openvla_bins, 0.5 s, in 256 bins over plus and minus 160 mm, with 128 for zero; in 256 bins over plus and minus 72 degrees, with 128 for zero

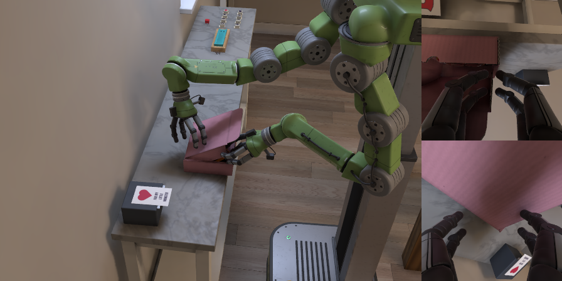R -74 -1 1671, 17 93 33, 62 16 -77, 101, tips 18 -58 146, 18 58 147, -18 58 147, -18 -58 147. L 57 48 1614, -81 37 44, -12 64 -76, 11, tips 18 14 146, 18 -14 146, -18 -15 147, -18 15 146. Base. Camera 1154, 0 -77 -64

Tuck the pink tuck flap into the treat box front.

128 128 128 128 128 128 204 128 128 128 128 128 128 128 128 128 128 128 128 149 123 113 125 128 129 25 128 128 128 128 128 128 128 128 128 128 128 128 128 128 128
